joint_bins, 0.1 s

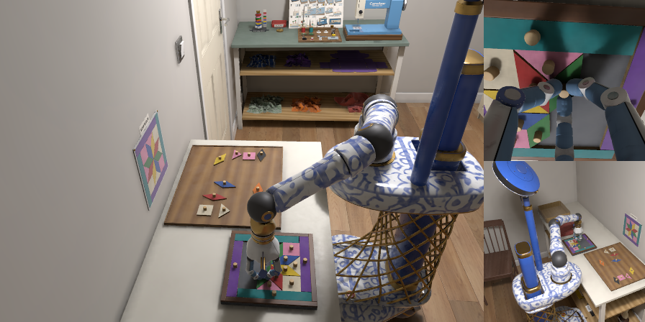R joints -80 73 -59 66 60 71 51, 421 471 833, 0 0 -100, 89 -46 0, 7, tips 0 -12 146, 10 5 147, -10 6 146. Torso joints 529. Base. Camera 377 1150 1717, 10 -80 -59, -99 -9 -5

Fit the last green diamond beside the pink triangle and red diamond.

128 128 128 128 128 128 128 18 128 127 128 129 129 128 127 129 128 128 128 128 128
